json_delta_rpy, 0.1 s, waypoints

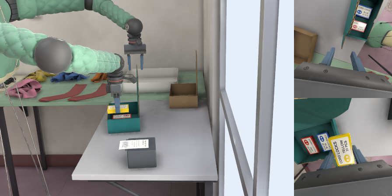R 659 -83 132, 0 0 -100, 8 -100 0, 55. L 733 212 241, -2 -10 -99, -100 -9 2, 50. Base. Camera 861 -1735 736, -4 95 -32, 100 2 -5

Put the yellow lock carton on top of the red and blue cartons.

{"right": {"position": {"x": -1.9, "y": 79.6, "z": -1.0}, "rotation": {"roll": 0.0, "pitch": 0.1, "yaw": -0.9}, "grip": 0.47}, "left": {"position": {"x": 0.2, "y": 0.5, "z": -0.3}, "rotation": {"roll": -0.3, "pitch": -0.1, "yaw": 0.3}}, "base": {"forward": 0.0, "left": 0.1, "turn_left": 0.0}}
